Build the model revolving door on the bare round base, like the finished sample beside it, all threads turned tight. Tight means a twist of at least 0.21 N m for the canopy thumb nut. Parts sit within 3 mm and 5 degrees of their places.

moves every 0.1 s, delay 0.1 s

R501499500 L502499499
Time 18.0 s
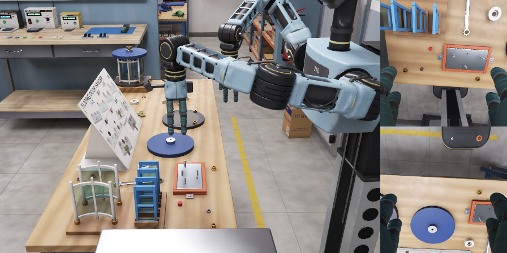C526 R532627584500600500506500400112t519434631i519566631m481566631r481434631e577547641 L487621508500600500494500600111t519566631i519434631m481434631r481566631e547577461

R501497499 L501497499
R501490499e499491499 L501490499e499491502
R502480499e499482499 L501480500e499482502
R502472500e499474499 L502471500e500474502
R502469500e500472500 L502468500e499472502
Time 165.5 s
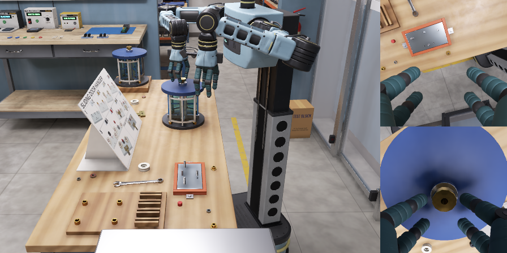C526 R484637657501600500459500409039t518473631i519528631m481527631r481473631e470581732 L510609545499600501530500595056t519536631i519463631m481464631r481536631e583579539

hold
hold
hold
R501500501499498500500t500505500i500495500m500495500r500505500
R501500501499496500500
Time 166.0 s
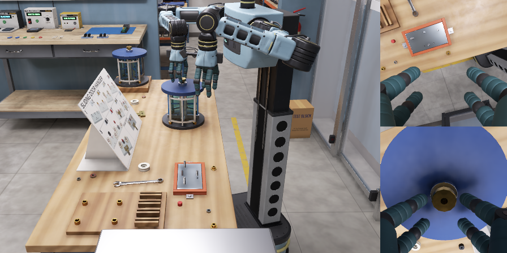C526 R484637657501600501469501405039t518473631i519528631m481527631r481473631e469581732 L510609545499600501530500595056t519536631i519463631m481464631r481536631e583579539

R501500501500498500500t500505500i500495500m500495500r500505500
R501499502500502501500t500505500i500495500m500495500r500505500
R501499502500505501500t500504500i500495500m500496500r500504500
R501499503500507500500t500507498i500488497m500490497r500511497
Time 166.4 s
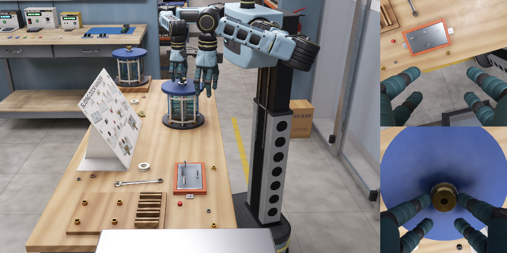C526 R484637657500600500471500404028t518479631i519523631m481521631r481479631e469581732 L510609545499600501530500595056t519536631i519463631m481464631r481536631e583579539

R502500503500514500500t500516493i500473488m500476489r500524489e500498501
R502500505500523500500t500522489i500465481m500469483r500531483
R504499507500540500500t500518492i500470485m500481490r500519490
R506499508500555500500t500517494i500472488m500489495r500511495
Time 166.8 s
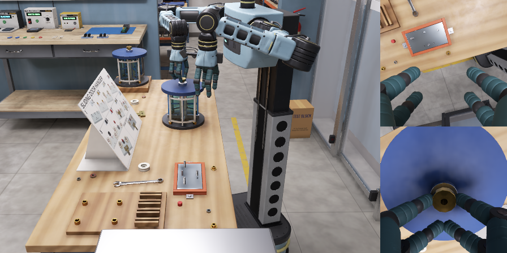C526 R484637657500600500457500409023t518481630i519521631m481505625r481495626e470581732 L510609545499600501530500595056t519536631i519463631m481464631r481536631e583579539

R509499508500566500500t500514496i500476491m500493498r500507498
R511499508500571500500i500476490m500492497r500508497e500497504
R512499506499572500500i500477491m500494497r500506497
R512499504499572500500t501511496i500480493m500496498r500503498
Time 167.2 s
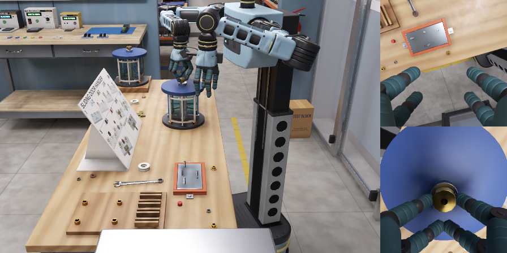C526 R486637659500600500410500456023t518481630i519521631m481506627r481494627e470581734 L510609545499600501530500595056t519536631i519463631m481464631r481536631e583579539

R512499501499572500500t501509498i500484495m500499500r500501500
R512500499500572499500t500507498i500486496m500502501r500498501
R511500496500572499500t500506498i500488496m500503501r500497501
R510500495500572499500t500505499i500490497m500504502r500496502
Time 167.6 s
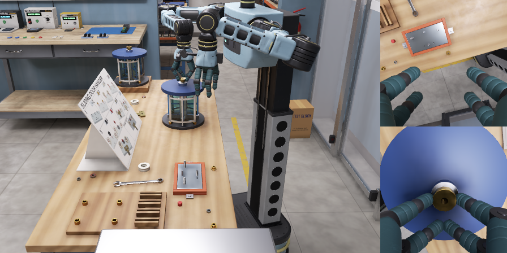C526 R490637659500600500407500537024t519481631i519521631m481507627r481493627e470581733 L510609545499600501530500595056t519536631i519463631m481464631r481536631e583579539

R508500493500572500500t500504499i500491498m500505502r500495502
R507500492500573500500
R504500491500573500500e498497488
R502500490500572500500i500492498e499497487
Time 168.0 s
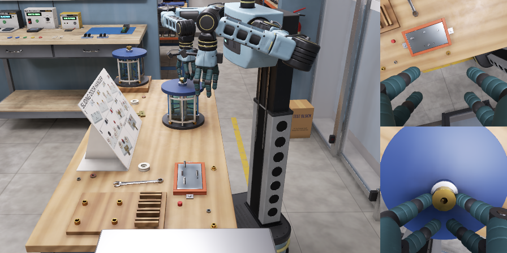C526 R492637657500600500464500593025t519480631i519521631m481511629r481488629e469582730 L510609545499600501530500595056t519536631i519463631m481464631r481536631e583579539

R499500490500572500500
R497500491500572500500
R495500492500572500500i500491497r500501499
R493500494500572500500t500506498m500499499
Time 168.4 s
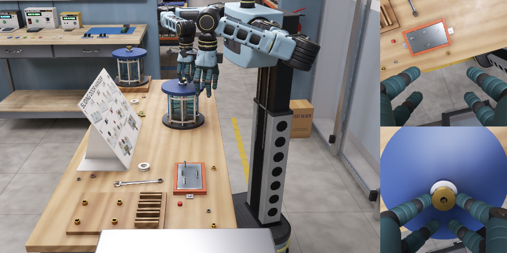C526 R492637653500600500545500589025t518480631i519521632m481512629r481487629e469581726 L510609545499600501530500595056t519536631i519463631m481464631r481536631e583578539

R492500496500572500500
R491500497500572500500t500507498i500490497m500498499r500502500
R490499500500572500500t500509498i500488496m500496499r500504499
R490499502500573500500t500511497i500486495m500494498r500506498
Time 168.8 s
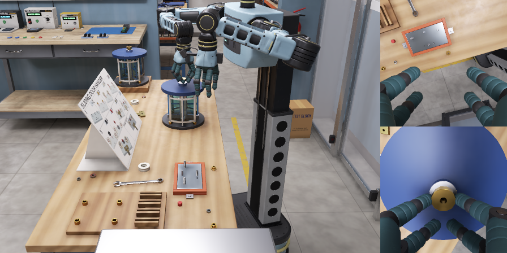C526 R489637651500600501596500528024t518480631i519520631m481511629r481489629e469582724 L510609545499600501530500595056t519536631i519463631m481464631r481536631e584578539

R490499505500573501500t500510497m500496498r500504498
R491500506500569501500t500508498i500488496m500499500r500501500
R495500506500549500500t501507498i500490497m500503501r500497501
R498499504499527500500t501506499i500492498m500504502r500496502
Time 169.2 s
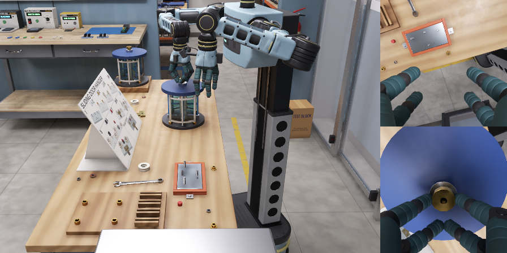C526 R486637651500600501585500448024t518480631i519520631m481507627r481493627e469583726 L510609545499600501530500595056t519536631i519463631m481464631r481536631e584578539

Rt501505499i500493498m500505502r500495502
hold
Rt500504499i500494498m500503501r500496501
Ri500495499m500503501
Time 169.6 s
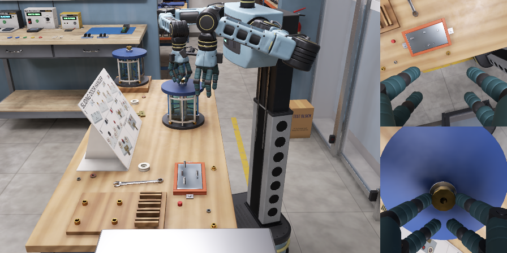C526 R485637652500600500571500429025t519480631i519521631m481512629r481487629e469583727 L510609545499600501530500595056t519536631i519463631m481464631r481536631e584578539

R501500502500507500500e500497499
R499500504500520500500i500494498m500501500
R499500505500525500500t500506498i500492497m500499499r500501499
R499499504500519500500m500498499r500502499
Ri500493498m500499500r500501500
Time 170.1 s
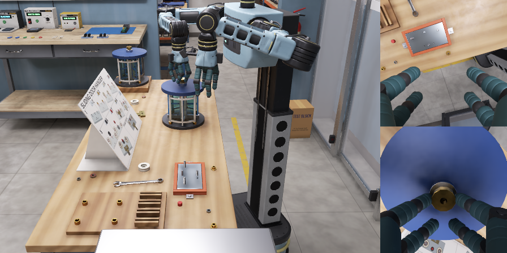C526 R484637653500600500559500419025t518480631i519521631m481514630r481486630e469582728 L510609545499600501530500595056t519536631i519463631m481464631r481536631e584579539

Rt500504499i500494499m500501501r500499501
Rt500505499i500493498m500501500r500499500
Ri500492498m500500499r500501500
Rt500504499i500494499m500499500
R502500501500497500500t500501499i500498499r500501500
R502500500500493500500t500499500i500501500m500501501r500498500
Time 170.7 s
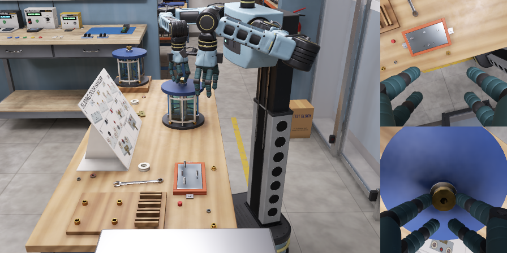C526 R484637653500600500552500415025t518480631i519521631m481513629r481487629e469582728 L510609545499600501530500595056t519536631i519463631m481464631r481536631e584579539

R503500499500483500500t500497500i500504500m500504501r500496501
R504499498500472500500t500495500i500505500m500506500r500493500
R507499497500456500500t500493500i500507500m500511501r500489501
R509499496500443500500t500496500i500503500m500510501r500490501
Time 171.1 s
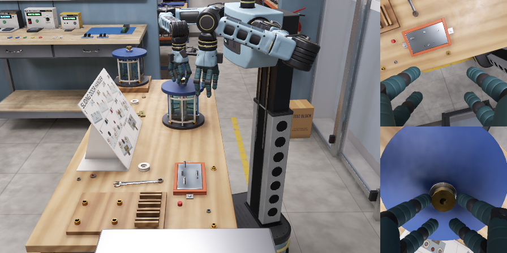C526 R485637652500600500565500424031t518477631i519524631m481516630r481484630e469582727 L510609545499600501530500595056t519536631i519463631m481464631r481536631e583579539

R511500497500434500500m500508501
R511500499500430500500r500496501
R512500501500429500500
R512499503500428500500r500498500
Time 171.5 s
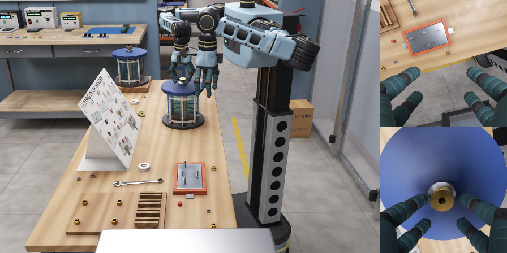C526 R488637651500600501599500484039t518473631i519527632m481525631r481475631e469582725 L510609545499600501530500595056t519536631i519463631m481464631r481536631e583579539

R511499506500428500500m500501500
R510499508500428500500e500497503
R509500510500429500500e500496506
R507500511500429500500
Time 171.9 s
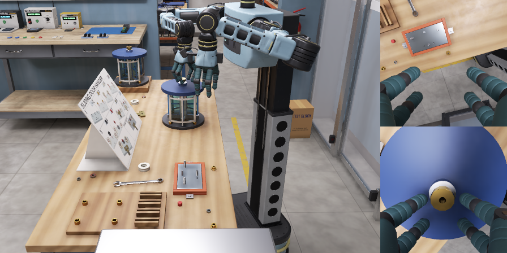C526 R491637652500600501579500562039t518473631i519527632m481527631r481473631e469582725 L510609545499600501530500595056t519536631i519463631m481464631r481536631e583578539

R505500512500429500500
R502500512500428500500
R500500512500428500500
R498500512500428500500
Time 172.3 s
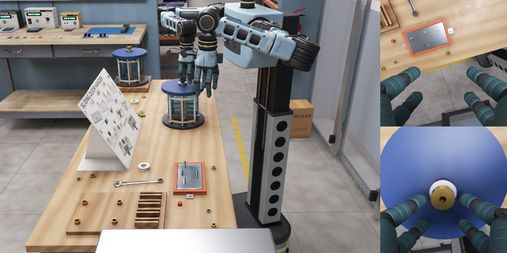C526 R493637655500600500509500600039t518473631i519527632m481527631r481473631e469581727 L510609545498600501530500595056t519536631i519463631m481464631r481536631e583579539

R496499512500429500500
R494499511500429500500
R492500509500429500500
R491500507500428500500e501496510
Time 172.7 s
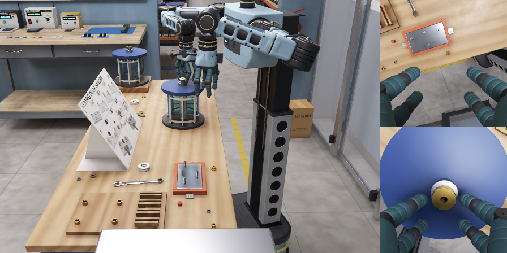C526 R492637659500600500433500574039t518473631i519527632m481527631r481473631e469582732 L510609545498600501530500595056t519536631i519463631m481464631r481536631e583579539

R490500504500428500500
R489499502500428500500
R489499499500428500500
R490500498500428500500
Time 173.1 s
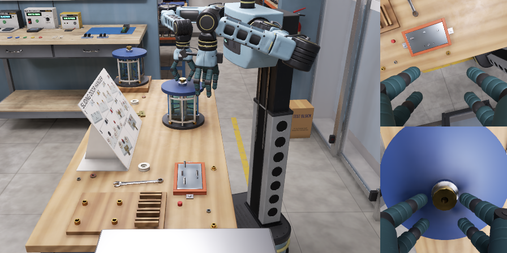C526 R488637660500600500400500501039t518473631i519527632m481527631r481473631e470581734 L510609545498600501530500595056t519536631i519463631m481464631r481536631e583579539

R491500496500429500500
R493500495500432501500
R495499496500451501500
hold
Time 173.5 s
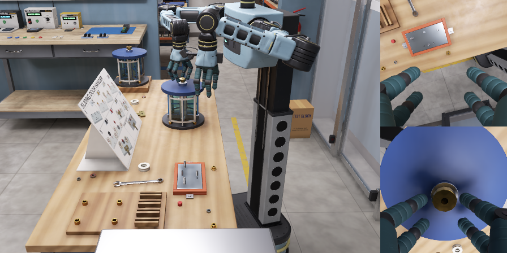C526 R485637659501600500431501428039t518473631i519527632m481527631r481473631e470581733 L510609545499600501530500595056t519536631i519463631m481464631r481536631e583579539

R500500500500491500500
hold
R501500501
hold
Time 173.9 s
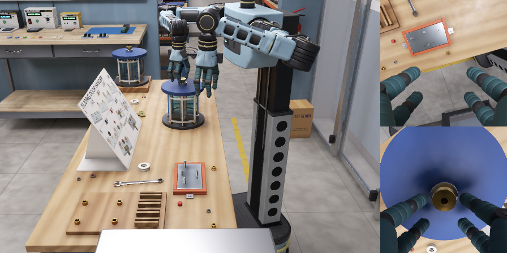C526 R484637658500600500449501414039t518473631i519527632m481527631r481473631e470581733 L510609545498600501530500595056t519536631i519463631m481464631r481536631e583579539

R500499500499494500500
R499499499499483500500
R499500498500478500500
R500500499
